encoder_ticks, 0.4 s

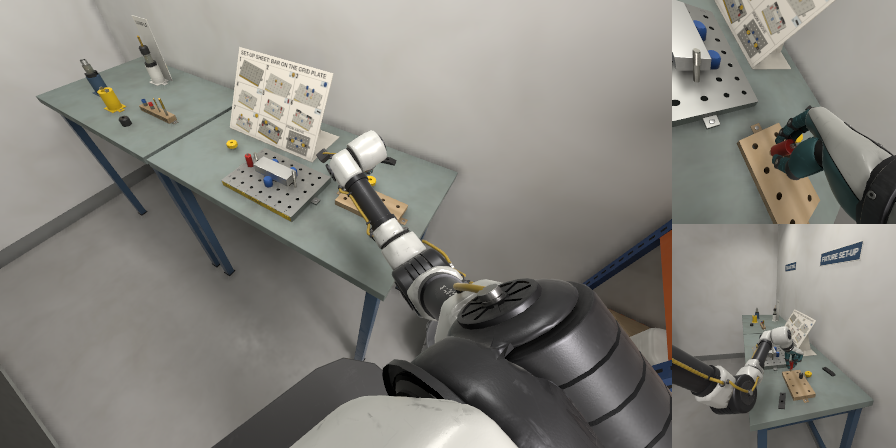R joints 25 25 80 5 -73 31, 545 -466 87, -1 0 -100, 82 -57 -1, 14, tips 16 31 124, 23 60 125, 6 59 126, -10 41 57, -22 41 52. Torso joints 441. Base. Head -35 50. Camera 55 -49 679, 52 -37 -77, -58 -81 0
2329,2333,2955,2101,1212,2397,14,16,31,124,23,60,125,6,59,126,-10,41,57,-22,41,52,441,0,0,2048,1645,2621

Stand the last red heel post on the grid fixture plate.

2477,2204,2769,2021,1285,2293,1,17,46,119,23,53,123,6,51,122,-11,42,56,-22,42,51,441,0,0,2048,1645,2621
